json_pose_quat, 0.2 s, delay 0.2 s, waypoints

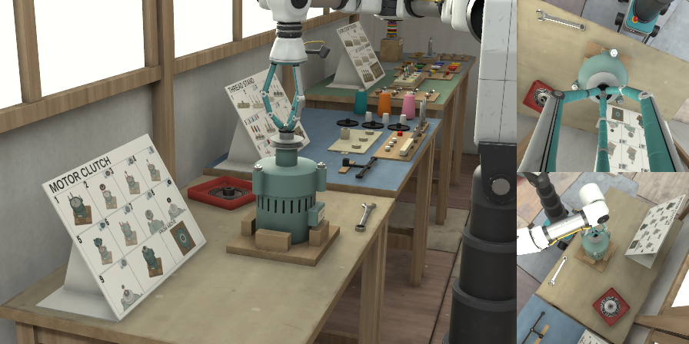R 480 -196 300, 0 0 -100, 25 97 0, 12, tips 0 -12 199, 12 6 199, -11 7 199. Base. Camera 59 1417 696, 28 -91 -29, -96 -29 1
{"arm": {"position": [0.480, -0.196, 0.300], "rotation": [0.002, 0.124, 0.992, 0.002], "gripper": 0.012, "thumb": [0.000, -0.012, 0.199], "index": [0.012, 0.006, 0.199], "middle": [-0.011, 0.007, 0.199]}, "base": [0.000, 0.000, 0.000]}

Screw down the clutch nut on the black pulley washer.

{"arm": {"rotation": [0.002, -0.084, 0.996, -0.001], "gripper": 0.017, "thumb": [0.000, -0.014, 0.199], "index": [0.014, 0.008, 0.200], "middle": [-0.013, 0.009, 0.200]}, "base": [0.000, 0.001, 0.000]}
